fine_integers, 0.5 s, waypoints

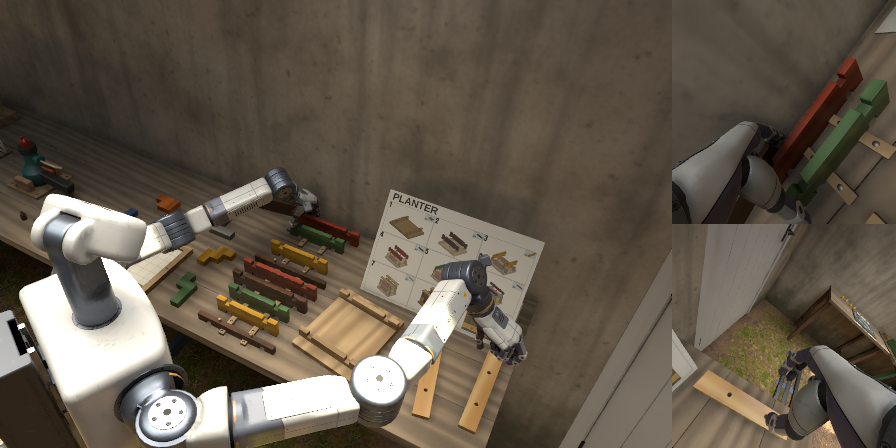R 747 -363 996, 0 1 -100, 41 -91 0, 54, tips 15 12 124, 24 81 125, 6 81 125, -10 40 66, -22 39 59. L 733 378 883, -5 13 -99, -99 -16 3, 96, tips 15 12 123, 23 -106 124, 6 -106 125, -10 -40 66, -21 -39 60. Base. Camera -14 -735 1994, 47 60 -64, 80 -60 2
74748,-36268,99592,-30673,-6586,-76,5368,1455,1246,12410,2361,8114,12544,600,8116,12485,-987,4017,6584,-2151,3929,5948,73256,37802,88297,-23336,19965,1898,9600,1508,1226,12300,2320,-10557,12427,617,-10630,12527,-977,-4041,6638,-2148,-3898,5967,0,0,0

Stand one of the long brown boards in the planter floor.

74773,-36286,99566,-30674,-6584,-71,5400,1465,1222,12409,2358,8132,12545,596,8133,12489,-993,4023,6490,-2097,3972,5880,72681,39058,88323,-23332,20011,1899,9600,1504,1200,12308,2245,-10541,12433,449,-10617,12531,-980,-3967,6627,-2122,-3879,6038,-49,-20,1
